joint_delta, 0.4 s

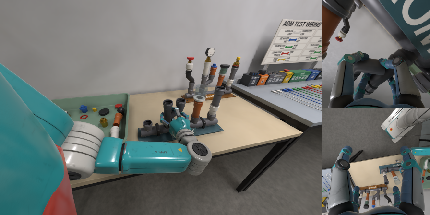R joints 109 40 -81 78 -67 94 151, 487 -99 465, 0 0 -100, 0 100 0, 126, tips 0 -73 123, 72 0 123, 0 72 123, -72 0 123. L joints 14 4 -40 71 -76 -95 101, 458 286 113, 57 82 -1, -3 1 -100, 20, tips 0 15 121, 30 0 121, 0 -18 122, -42 0 122. Torso joints 524. Base. Head 43 33. Camera 142 61 397, 61 57 -55, 68 -73 0

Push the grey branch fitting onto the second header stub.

R500501500502500500501500t500500500i500500500m500500500r500500500 L498498500505499499503506t500504501i504500501m500496501r496500500 B500500500
